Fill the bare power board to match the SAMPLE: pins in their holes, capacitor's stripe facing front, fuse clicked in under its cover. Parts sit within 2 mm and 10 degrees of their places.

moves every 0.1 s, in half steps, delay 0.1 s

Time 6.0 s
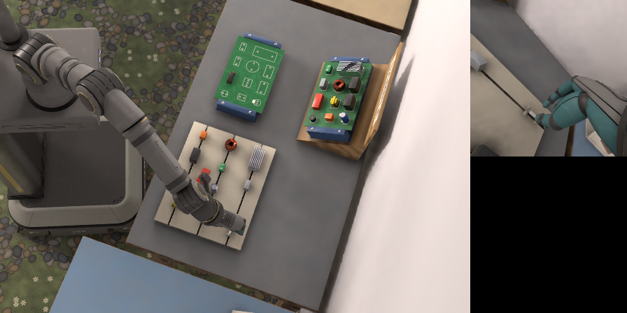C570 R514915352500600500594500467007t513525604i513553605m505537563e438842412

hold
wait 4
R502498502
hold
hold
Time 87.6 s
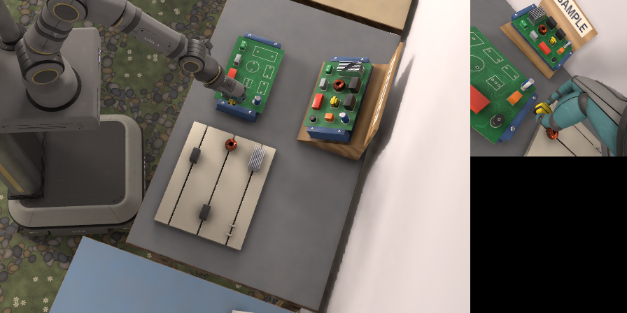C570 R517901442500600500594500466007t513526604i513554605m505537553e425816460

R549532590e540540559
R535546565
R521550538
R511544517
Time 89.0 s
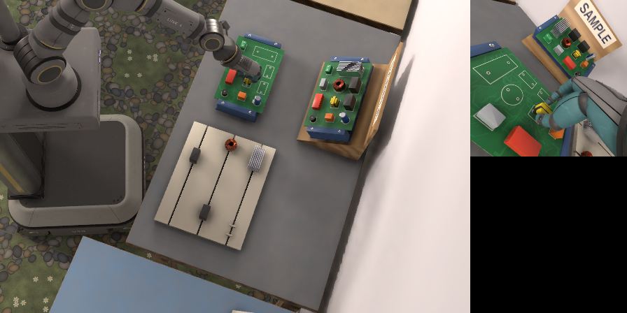C570 R526911458500600500594500466007t513526604i513554605m505537553e433824469

R500506500
R500508500
R500508500
R500510500
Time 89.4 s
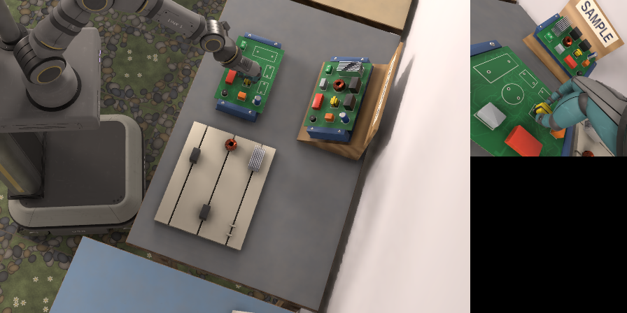C570 R526912458499600501594501466007t513526604i513554605m505537553e433825469

R500514498
hold
hold
hold
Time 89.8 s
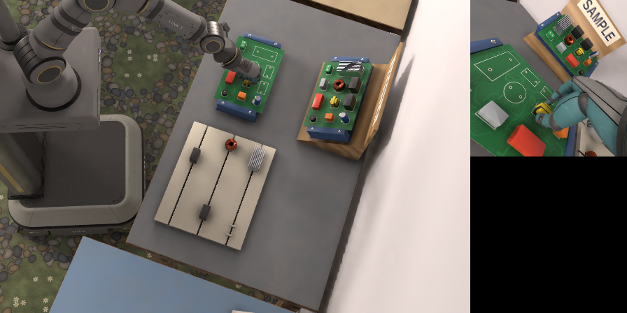C570 R526914458499600501594501466007t513526604i513554605m505537553e434825469

Rt500507498i501494499
R500500500t500502500i500498500
Rt500499500i500501500
Rt500499500i500501500
R500500498t500498500i500502500
R500498498t500497500i500502500
R500494498t500493500i500506500m500500501
R500490498t500491500i500507500m500499505
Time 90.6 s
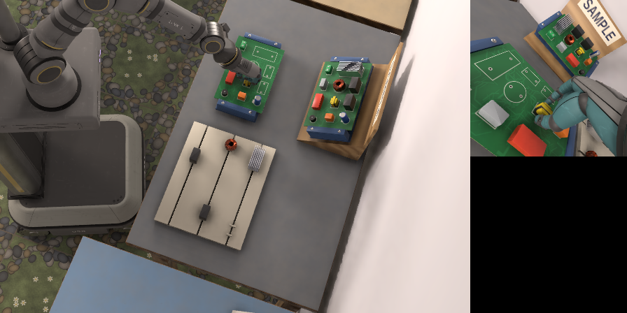C570 R525914458499600501594501466014t513522605i513558605m505537553e434825469

R500484500m500499506
R500476498m500499506
R497462488m500500504
R492450469m500501503
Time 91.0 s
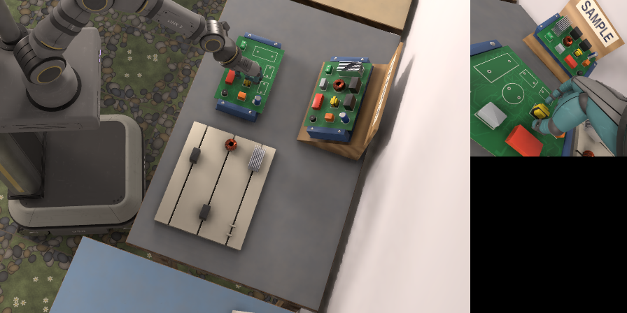C570 R525911457499600501594501467022t512515604i512564605m505536560e433824468

R485452437
R477464404
R471480379
R468490367
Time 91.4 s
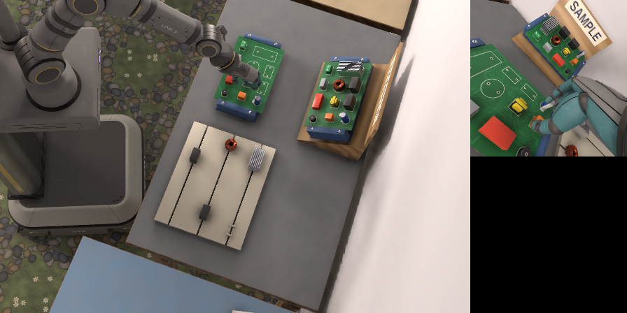C570 R522904445499600501594501467023t512515604i513564605m505537562e429819461

R466500365
R466510365
R469524375498500500500
R472536390498500498500
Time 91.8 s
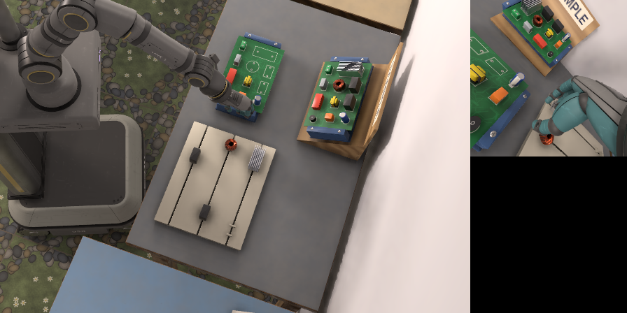C570 R517905424499600501594501467023t512515604i513564605m505537562e428817449

R480546418
R486552443
R492546469
R497536486
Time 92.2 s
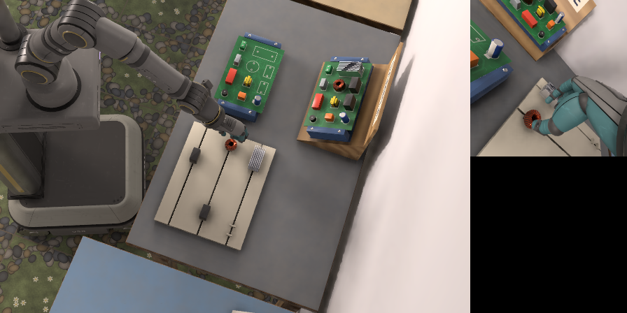C570 R515913413500600500594500467023t512515604i513564605m505537562e430819441

R498522496
hold
hold
hold
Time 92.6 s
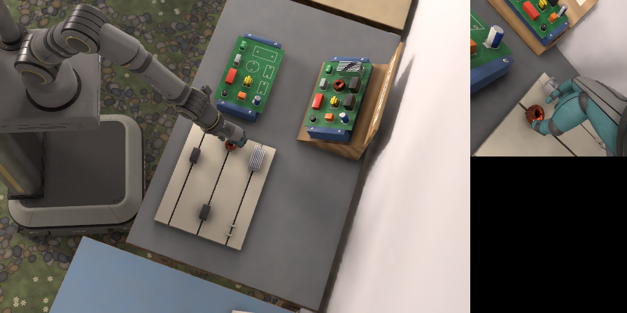C570 R514916412500600500594500467023t512515604i513564605m505537562e431820440

hold
R500512500t500497500i500503500
R500522500
R500530498t500498500
R500528498
R500520500
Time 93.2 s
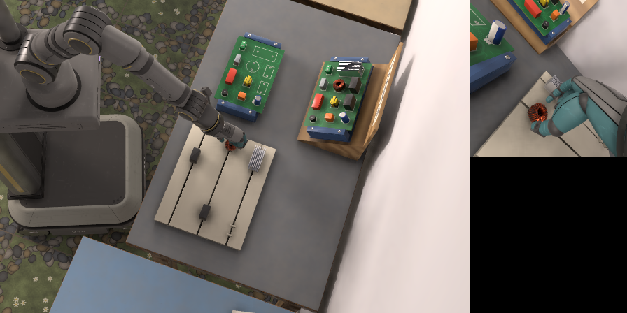C570 R514919412500600500594500467027t512512605i512566605m505537562e433821439

R500510500
hold
hold
Rt500503500i500497500
Rt500506500i500495500
